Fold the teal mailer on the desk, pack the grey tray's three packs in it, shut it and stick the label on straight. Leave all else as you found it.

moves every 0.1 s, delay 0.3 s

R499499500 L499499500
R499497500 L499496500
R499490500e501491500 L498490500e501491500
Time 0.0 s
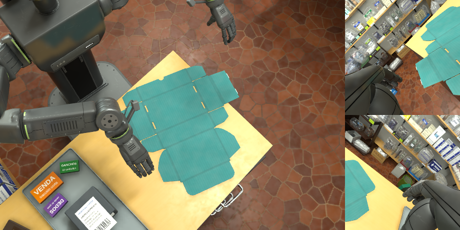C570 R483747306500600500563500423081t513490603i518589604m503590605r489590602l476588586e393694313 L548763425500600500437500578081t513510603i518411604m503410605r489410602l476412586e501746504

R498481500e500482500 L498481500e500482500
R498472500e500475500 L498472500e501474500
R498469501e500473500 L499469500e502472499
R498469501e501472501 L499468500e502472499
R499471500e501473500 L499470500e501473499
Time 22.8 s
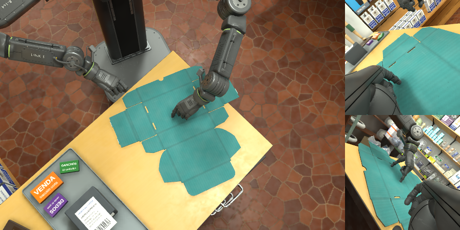C570 R457786378522597490588476460025t513513591i513565591m505537562r492534555l482533550e357724397 L518798362496600506588501547061t512511602i513413604m505463563r492466556l482467550e560743438

R538488517502507504500e538509464
R547500521502509504500e555516455
R550504521502510504500 Lt502495501
R550507522502509504500
R548510521502509504500
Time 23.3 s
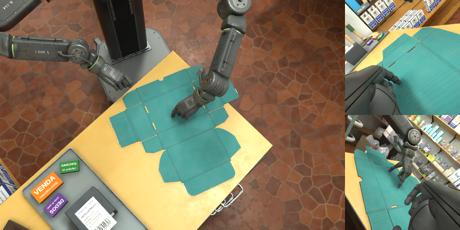C570 R464779381519598491587478456025t513513591i513565591m505537562r492534555l482533550e362724392 L518798362496600506588501547061t512511602i513413604m505463563r492466556l482467550e560743438

R538519517501507503500
R525528512501505502500e539524493
R512535506e520522501
R505536502e508519504
R501527500
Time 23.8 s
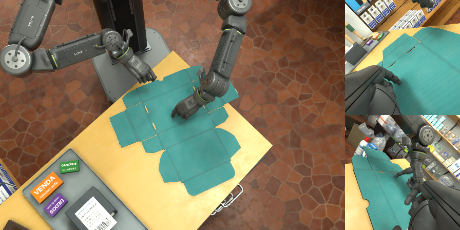C570 R483782389513599492582485445025t513513591i513565591m505537562r492534555l482533550e390734376 L518798362496600506588501547061t513511602i513413604m505463563r492466556l482467550e560743438

hold
hold
hold
R500500500
hold
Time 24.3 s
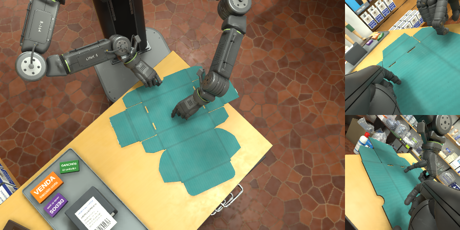C570 R487795391511599492580486442025t513513591i513565591m505537562r492534555l482533550e395741377 L518798362496600506588501547061t512511602i513413604m505463563r492466556l482467550e560743438

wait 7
R501508498
R502516496
R502519495501500501500 Li500511502
R503516495
R504510493
R504505492 Lt502495501
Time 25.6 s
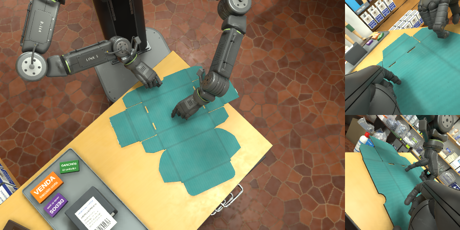C570 R487796391511599492580486442025t513513591i513565591m505537562r492534555l482533550e395742377 L518798362496600506588501547061t512511602i513413604m505463563r492466556l482467550e560743438

R504504491499500499500
R503503492497500497500
R502502494494500492500
R501500496491500487500
R500496497489500484500t498503500e482514512 Lt504496501
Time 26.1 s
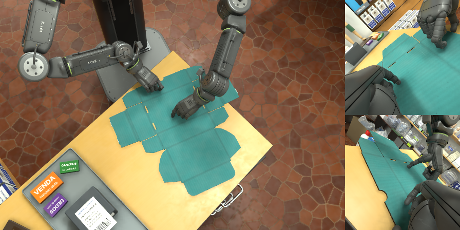C570 R489800388510599493581488442026t514513590i513565591m505537562r492534555l482533550e396743377 L518798362496600506588501547061t512511602i512413604m505463563r492466556l482467550e560743438

R500492497488500483500t497503499e481512512
R501486495489500484500t497504499e484508510
R502480494491500486500e487503507 Li502511503
R505474490492500488500t498505498e491498503
R507472485492500490500e494494500 Li503511503
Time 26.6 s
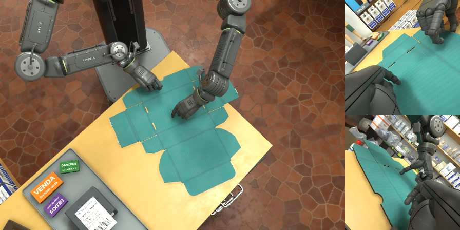C570 R489799387526595482577468445028t515511591i513565591m505537562r492534555l482533550e391747381 L518798362496600506588501547061t512511602i512413604m505463563r492466556l482467550e560743438

R511473478493500492500t498506498
R514477472495500493500t498507498 Lt504496501i505511503
R517486466496500494500
R518495464496500494500 Li506510503
R516502464496500495500t497504499e509501497
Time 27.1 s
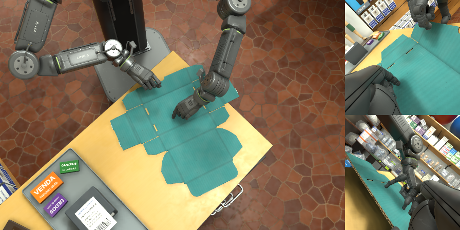C570 R490790384540587472571451449028t515511591i513565591m505537562r492534555l482533550e386746382 L518798362496600505588501547060t512511602i510414604m505463563r492466556l482467550e560743438

R515509466497500496500e511503497 Lt504496501
R514517468t497502500 Li506510503
R511520474t497501500
R504507490500500501500t497500500
R496491507502501503500t497499501
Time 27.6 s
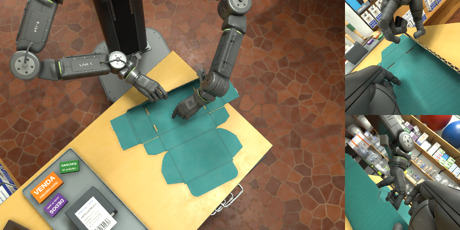C570 R498786369547582467567443452022t514516589i513565591m505537562r492534555l482533550e389745381 L518798362496600505588501548059t513510603i511414605m505463563r492466556l482467550e560743438

R491486520504501507500
R486484531507500510500t497498501e496480493
R482484537509499513500e497476492 Li503509502
R478484537509498514500t500498501e495475493
R469489526508496512500t500498501e481475500
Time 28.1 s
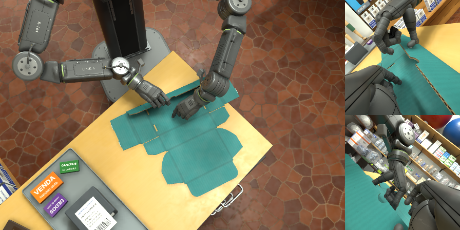C570 R499788365546583468567444451022t512516589i513565591m505537562r492534555l482533550e391744380 L518798362496600505588501548059t513510603i514415605m505463563r492466556l482467550e560743438

R460496513506494510500t502499500 Li502509502
R453501503504492508500 Lt503496500
R450504498504492506500t502500500
R450505496503492505500
R451506496503491505500 Lt504497501i502510502
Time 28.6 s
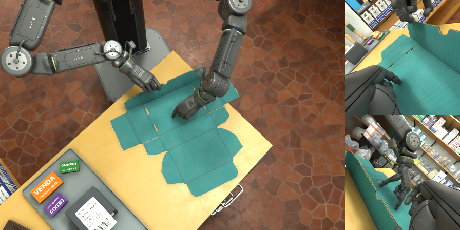C570 R487783379531593479577463448025t511513591i513565591m505537562r492534555l482533550e384735379 L518798362496600505588501547059t513510603i514414605m505463563r492466556l482467550e560743438

R451506496503491506500
R453506496503492505500 Li502510502
R467504497503495503500 L500510504i502510502
hold
R496500500501499501500 Lt504496500
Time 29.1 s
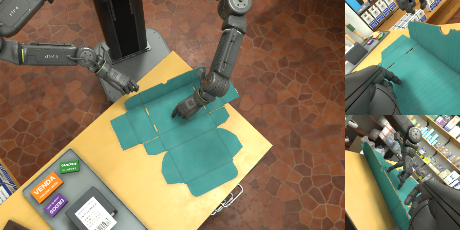C570 R466785378524596487586472458025t513513591i513565591m505537562r492534555l482533550e364725390 L518798362496600505588501547060t513511602i513415605m505463563r492466556l482467550e560743438

R500500500 Li502510502
hold
Lt504496501
hold
hold
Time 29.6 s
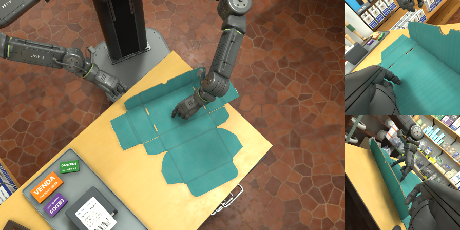C570 R457786377522597491589476461025t513513591i513565591m505537562r492534555l482533550e357722397 L518798362496600505588501547060t512511602i513414605m505463563r492466556l482467550e560743438

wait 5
R501512497498499497500t500496500i500504500
R502523494497498494500t500494502i500506502
R503529490497498493500 Li501510502
R505525487497499493500
R510512481498502495500
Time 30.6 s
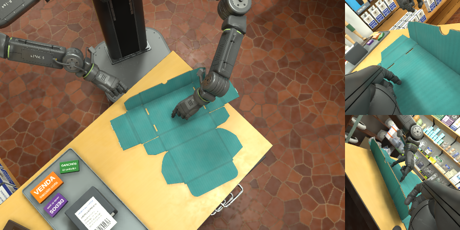C570 R457786377522597490589476461025t513513591i513565591m505537562r492534555l482533550e357722396 L518798362496600505588501547060t512511602i513414605m505463563r492466556l482467550e560743438

R516499477499505497500e515505486
R524490477499508499500i499501501
R530488481500510500500
R535489490500511500500
R537491499500510500500i499502500
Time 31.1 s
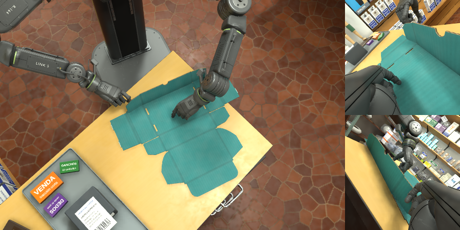C570 R461794370531594486586466462034t513507593i513571593m505537562r492534555l482533550e361728394 L518798362496600505588501547059t512511602i513414604m505463563r492466556l482467550e560743438

R537495508499508500500
R533498514499506500500i500503500
R523500512
R512500507500502500500
R504500503 Li502510503
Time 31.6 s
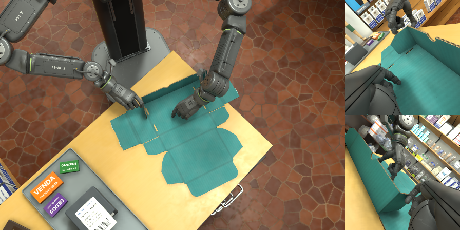C570 R473791365530594483580466451034t513507593i512571594m505537562r492534555l482533550e372732385 L518798362496600505588501547059t512511602i513414604m505463563r492466556l482467550e561743438

hold
Ri501500500
Li502510502
Ri501499500
Rt500502499i500496498 Li502509502
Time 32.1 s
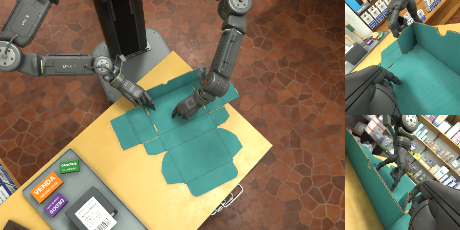C570 R480790369529594481578465447035t513507593i512573594m505537562r492534555l482533550e377735382 L518798362496600505588501547059t513510602i513414605m505463563r492466556l482467550e561743438

R502500499t500506498i500494498
R503500499 Li502510502
R506501502i500496499
R509501505t501504499i501495499
R510501508t501505500i501495500
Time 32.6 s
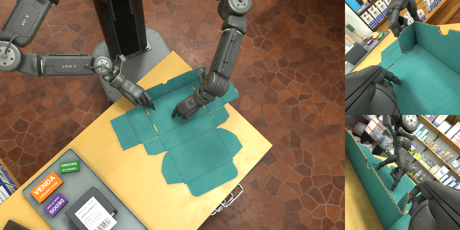C570 R480790369529594481578465447033t513508592i513571593m505537562r492534555l482533550e378735382 L518798362496600505588501547059t513510602i513414605m505463563r492466556l482467550e561743438

R510501508t500501500i500495500
R509501508t500499500i500495500
R508501507i501495500
R506501507i501495500e508499496
R506501507i500495500e508501497
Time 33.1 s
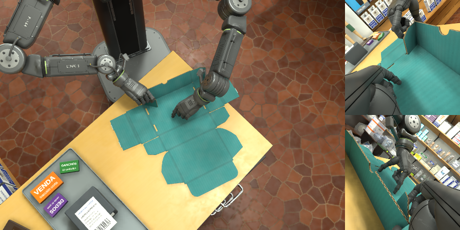C570 R483791371529594481578465447023t513514591i513563592m505537562r492534555l482533550e381737381 L518798362496600505588501547059t513510602i513414605m505463563r492466556l482467550e561743438

R505501506i500495500
R504501505t500504499i500498499
R504501505t501509498i501494497m500500498r500500498l500500498
R504502506t502515497i502490494m500500497l501500498
R504501506t501510498i501492496r500500497
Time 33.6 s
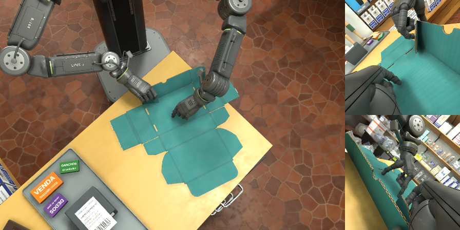C570 R486791373529594481578465447021t513512591i514556592m505537562r492534555l482533550e384738380 L518798362496600505588501547059t513510602i513414605m505463563r492466556l482467550e561743438

R503501505i501494499m500500497l501501498
Rt500504500m500500497r500500498
Rt500505499i500496501r500500498l500500498
Rt501507498i501494499m500500497r500500498l500500498
Rt501508496i502492497r500500498
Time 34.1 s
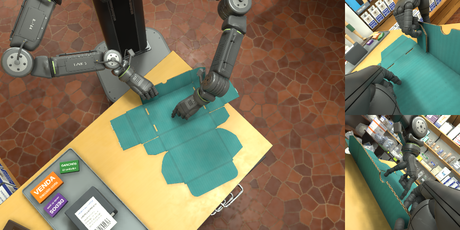C570 R487792375529594481578465447006t514523589i516548588m505536559r492534553l483533548e385739380 L518798362496600505588501547059t513510602i513414605m505463563r492466556l482467550e561743438

Rt501509495i502490495m500500498r500500498l500500498
Rt501511494i502489494m500500498r500500498
Rt500513492i501487492m500501498r500501498l500501498
hold
Rt500517491i503484492e498510505
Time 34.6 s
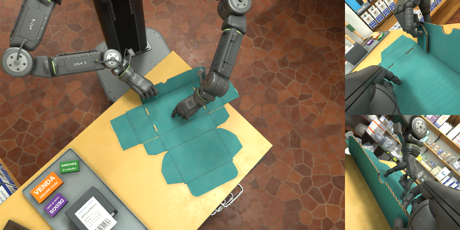C570 R487791376529594481577465447005t516525590i517548590m505537555r492533550l482533545e385739380 L518798362496600505588501547059t513510602i513415605m505463563r492466556l482467550e560743438

R502501501r500501499l500501499e494523512
Re492533519
R502502501500499501500e492537523
Re494538525
Rt500518489r499501499e496539527
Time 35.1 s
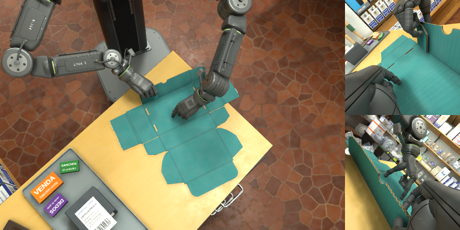C570 R487791376529594481577465447004t516525591i516547591m505537553r492535548l482534543e384742382 L518798362496600505588501547059t513510602i513415605m505463563r492466556l482467550e560743438

Re498539530
Re501540533
R501503501t500511494i502490495e502535530
R500503500t500502499i500498499e502522520
R500502498t500499500i500501500r501500500e501510510
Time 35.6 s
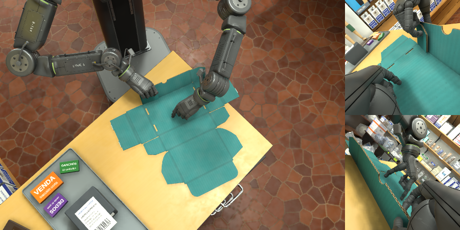C570 R488791376529594481578465447004t516525591i516546591m505537553r491536547l482535542e381758392 L518798362496600505588501547059t513510602i513415605m505463563r492466556l482467550e561743438

R499502496t500498500
R498501495t500497500i500502500
R497499494t500497500i500503500
R496499494t499493500i499510500m500499503r500498502l500499502
R496499494t497488499i498517499m500500505r500498505l500498505
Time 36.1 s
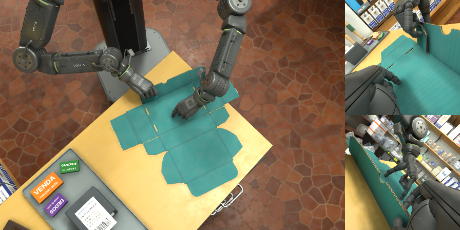C570 R487791375529594481578466448006t516524591i516547591m505537553r492536547l482535542e382766400 L518798362496600505588501547059t513510602i513415605m505463563r492466556l482467550e560743438

R495499495t496484498i497522498m500500505r499499504l500499503
R495499494t497491499i498514500m500500505r499500503l501498503 Li501510502
R494497493t499498500i499504501m500500504r499501503l501499503
R492493493t500503499i500498501m500500504
R490487491500499500500r500500503l500500502
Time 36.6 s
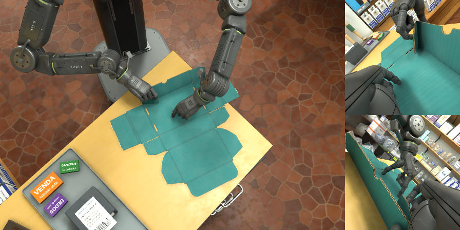C570 R486791373529594481578466448027t514512591i514564591m505537557r492534551l482533546e380764399 L518798362496600505588501547059t513510602i513414605m505463563r492466556l482467550e560743438

R488478488500497500500t500505500i501496499
R488474481501493502500t500511499i501489498m500500498r500500499l500501499
R489479471502488505500t501515497i502485496r500500498l501500498
R490486462503483507500t500497500i500503501m500500501r500500501l500500501
R491492457503481508500
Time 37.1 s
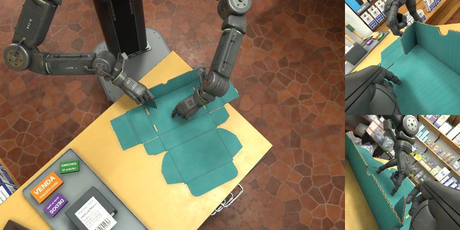C570 R482787369529594481579466449029t513511591i513568591m505537562r491534554l482532549e376760398 L518798362496600505588501547059t513510602i513414605m505463563r492466556l482467550e560743438

R492494455503480507500m500500502
R494496454503480507500
R499499454503479507500
R508504454502478506500
R517510454501477505500
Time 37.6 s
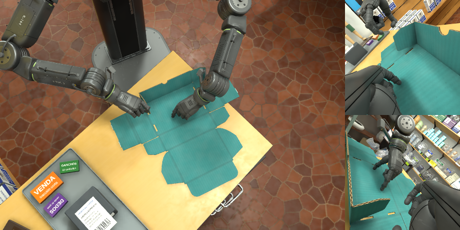C570 R477781354522597491591476468027t513512591i513567591m505537563r491534555l482533550e375745388 L518798362496600505588501547059t513510602i513415605m505463563r492466556l482467550e560743438

R524516452500477503500 Li502510502
R527523456500479502500
R523533467500484502500
R516536480499489501500
R508527491
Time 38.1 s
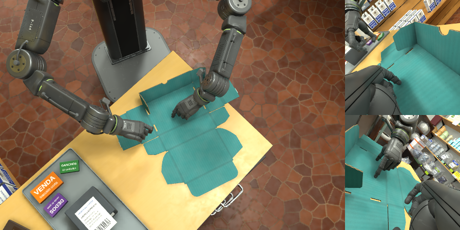C570 R479783336516599499599484495029t513511591i513568591m505537563r491534555l482533550e393744379 L518798362496600505588501547059t513510602i513415605m505463563r492466556l482467550e561743438

R503514497
hold
hold
R500501500500500501500
hold
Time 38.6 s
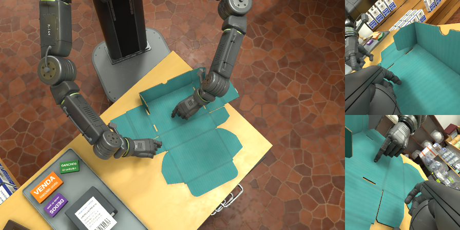C570 R486795324515599502598485514029t513511591i513568591m505537563r491534555l482533550e414746376 L518798362496600505588501547059t513510602i513414605m505463563r492466556l482467550e561743438

hold
Li501510502
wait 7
R501507501t500502500i500498500
R502514501t500505499i500495499m500500499
R504516502500500501500t500502500i500498500m500499500
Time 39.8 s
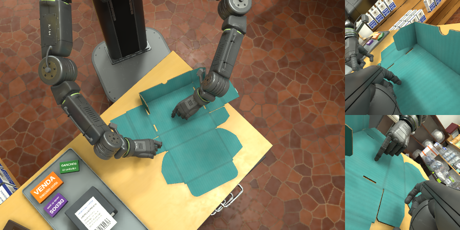C570 R486796324514599502598486514029t513511591i513568591m505537563r491534555l482533550e415746376 L518798362496600505588501547059t513510602i513414604m505463563r492466556l482467550e561743438

R505513503499500502500t500505499i500495499m500500499
R507508504t500499500i500501500m500500501
R508504504
R508502504500500498500t501498501
R506501503501500495500t502499501
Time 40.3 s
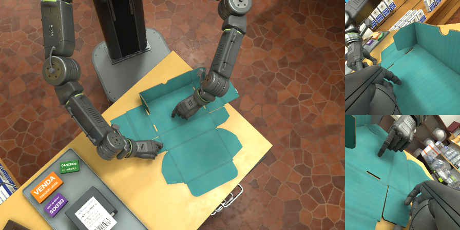C570 R487801325512599502598487514022t513515590i514563591m505537562r491534555l482533550e417747377 L518798362496600506588501547059t513510602i513414604m505463563r492466556l482467550e561743438

R504500503502500490500m500500499
R502499503503500485500
R502495503504500481500
R502491503504500480500t503502500
R504485503503500481500t503503499
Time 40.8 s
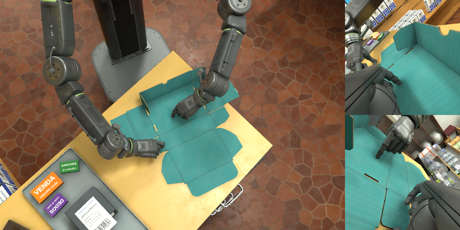C570 R489800325519598502597481514027t512511591i513565591m505537563r491534555l482533550e417748377 L518798362496600505588501547059t513510602i513415605m505463563r492466556l482467550e560743438

R507478505502500484500t504504498e491505502
R513472508502500487500t504505498 Li501509502
R519471511502500490500t504505498
R528477515 Lt500497500
R536486519501500496500t505504499 Lt499497500
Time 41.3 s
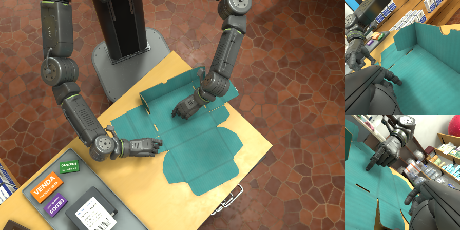C570 R490794326543590506589457513027t512511591i513565591m505537562r491534555l482533550e414753379 L518798362496600505588501547058t516511602i514416605m505463563r492466556l482467550e561743439

R541499521
R542512521500500501500
R539523520500500505500t502494502
R534522517499500508500t500496502 Lt499497501
R527527514498500511500t499496502 Li500508502
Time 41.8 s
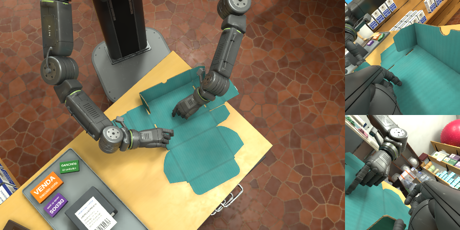C570 R500784331549587507586451513017t515521588i513565591m505537562r491534555l482533550e414752379 L518798362495600505588502547057t515510602i513417605m505463563r492466556l482467550e561743439

R519529510498500511500t498497501 Lt498497501
R506510502499501505500t498498501e507496499 Li500508501
R493485496500501497500t498499500e488495496 Lt498498500
R478471489501500492500t498499500e475496495 Lt497498500i499507501
R468471485501500491500t498499500e471498496
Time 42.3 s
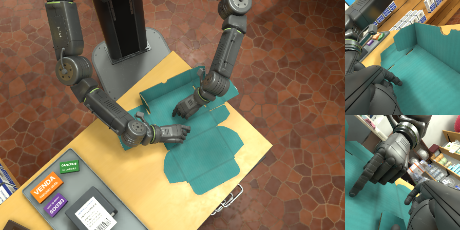C570 R515796338537593506592462513025t515513591i513565591m505537562r491534555l482533550e425754381 L518798362496600506588501547056t516509603i514417606m505463563r492466556l482467550e561743439

R460478481t499500500e472497496
R454485480501499497500t500501500e472494497
R447493484500497503500 Lt497497500
R442499490499496509500 Li500508501
R439504496498495512500
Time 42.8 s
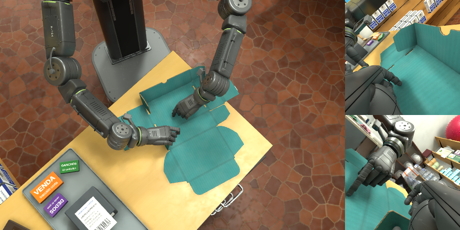C570 R503786333545589506588455513026t513512591i513565591m505537562r491534555l482533550e416753379 L518798362495600506588501547057t516509602i513417605m505463563r492466556l482467550e561743439

R439508500498494514500
R443513507497494514500
R447519515497494515500 Lt496497501
R451523521497494515500
R455524522497494514500e465494510
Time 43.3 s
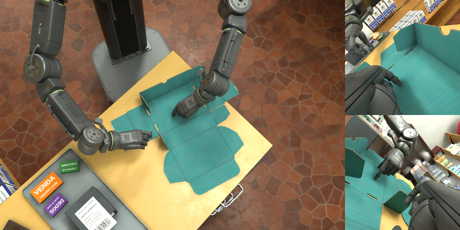C570 R478787330532594506592467519025t513513591i513565591m505537562r491534555l482533550e401749379 L518798362495600506588502547057t516509602i513417605m505463563r492466556l482467550e561743439

R469518516 Li500507502
R484509509500498505500
hold
Lt496497500
hold
